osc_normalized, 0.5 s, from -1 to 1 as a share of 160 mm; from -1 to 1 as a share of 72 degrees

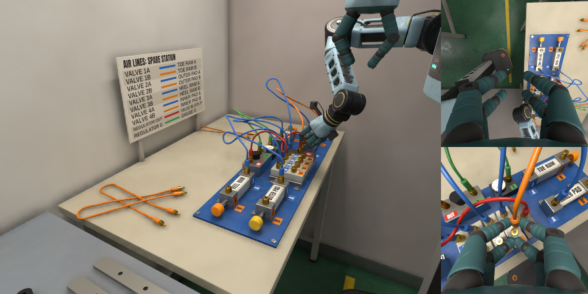R 409 -147 117, 44 -43 -79, -70 -72 0, 8, tips 18 -11 131, 19 13 131, -19 6 130, -19 -4 130. L 347 201 437, 0 0 -100, 96 -28 0, 26, tips 18 21 131, 19 -21 131, -19 -21 131, -19 21 131. Base. Camera 457 795 495, 26 -88 -40, -96 -27 -2

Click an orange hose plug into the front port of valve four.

[-0.032, 0.039, -0.085, -0.008, -0.051, 0.000, 1.00, 0.000, 0.000, 0.000, 0.006, 0.005, 0.005, 0.000, 0.000, 0.000, 0.000, 0.000, 0.000, 0.000, 0.000, 0.000, 0.000, 0.000, 0.000, 0.54, 0.000, 0.000, 0.000, 0.000, 0.000, 0.000, 0.000, 0.000, 0.000, 0.000, 0.000, 0.000, 0.000, 0.000, 0.000]
